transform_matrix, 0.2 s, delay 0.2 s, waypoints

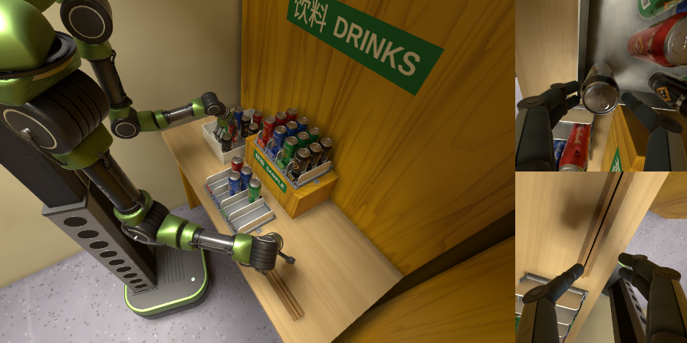R 474 -379 130, 0 -1 -100, -71 -70 1, 49, tips 0 -33 145, 12 32 146, -12 33 146. L 469 267 143, 0 0 -100, 95 32 0, 60, tips 0 39 146, 12 -38 147, -12 -38 146. Base. Camera 293 -662 1010, 23 60 -77, 96 -29 6
right matrix: 0.705 -0.710 -0.004 0.474 -0.710 -0.704 -0.005 -0.379 0.001 0.007 -1.000 0.130; gripper: 0.049; thumb: 0.000 -0.033 0.145; index: 0.012 0.032 0.146; middle: -0.012 0.033 0.146
left matrix: -0.318 0.948 0.003 0.469 0.948 0.318 0.001 0.267 0.000 0.003 -1.000 0.143; gripper: 0.060; thumb: 0.000 0.039 0.146; index: 0.012 -0.038 0.147; middle: -0.012 -0.038 0.146
base: 0.000 0.000 0.000

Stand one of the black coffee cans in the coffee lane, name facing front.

right matrix: 0.705 -0.710 -0.004 0.474 -0.710 -0.704 -0.006 -0.379 0.001 0.007 -1.000 0.130; thumb: 0.000 -0.034 0.145; index: 0.012 0.033 0.146
left matrix: -0.310 0.951 -0.006 0.469 0.951 0.310 -0.004 0.267 -0.002 -0.007 -1.000 0.132; gripper: 0.037; thumb: 0.000 0.034 0.146; index: 0.012 -0.033 0.147; middle: -0.012 -0.033 0.146
